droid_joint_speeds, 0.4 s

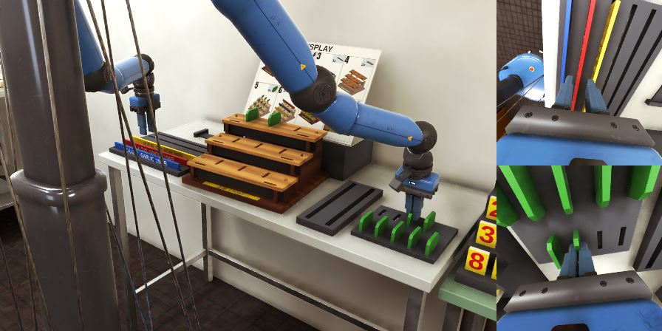R joints 42 31 40 6 -63 -35, 495 -561 40, 17 -3 -98, 17 99 0, 8. L joints 16 21 69 0 -90 -117, 542 351 102, 0 0 -100, 98 -18 0, 27. Torso joints 845. Base. Camera -677 -716 636, 81 44 -39, 48 -88 0

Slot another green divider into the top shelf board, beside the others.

[0.00, -0.03, 0.11, 0.00, -0.07, 0.01, 1.00, 0.00, 0.00, 0.00, 0.00, 0.00, 0.00, 0.72, 0.000, 0.000, 0.000, 0.000]
